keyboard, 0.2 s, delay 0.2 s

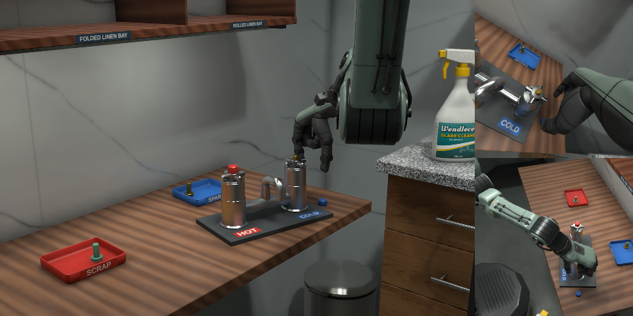R 172 395 1297, 0 100 1, -54 0 84, 42, tips 20 14 149, 20 98 150, 8 52 89, -13 48 80. Camera 517, 0 29 96, 100 1 0

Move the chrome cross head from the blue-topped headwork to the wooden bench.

> a14 r16 s9
